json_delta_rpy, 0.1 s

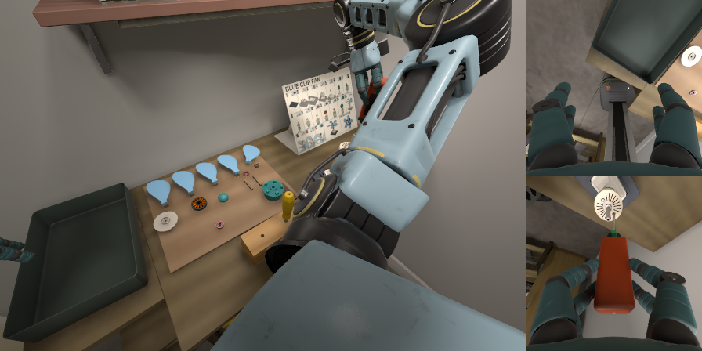R 85 -720 1154, -51 -5 -86, 9 -100 1, 35, tips 18 -26 130, 19 25 130, -19 25 130, -19 -25 130. L 509 47 1079, 0 0 -100, 0 -100 0, 112, tips 19 66 131, 19 -66 131, -19 -66 131, -19 66 131. Base. Head -62 45. Camera 91 -72 1402, 33 -62 -71, -88 -47 0

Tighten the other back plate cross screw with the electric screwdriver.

{"right": {"position": {"x": 0.0, "y": -0.2, "z": -1.1}, "grip": 0.18}}
